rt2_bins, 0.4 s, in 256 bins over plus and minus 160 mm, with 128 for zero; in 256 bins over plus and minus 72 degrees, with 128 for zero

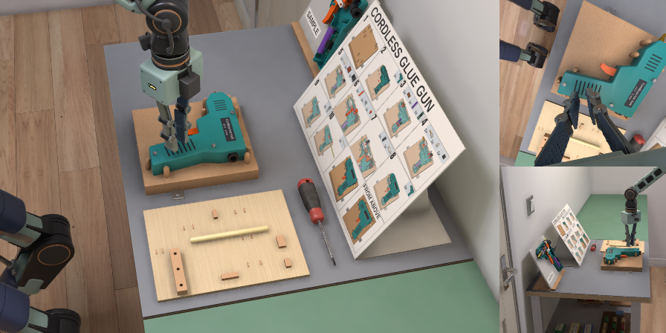R 450 -72 922, 0 0 -100, 79 61 0, 16. Base. Camera 338 -1027 1880, 17 66 -73, 97 -23 3

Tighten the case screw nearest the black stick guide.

0 140 127 129 128 128 208 226 128 128 128
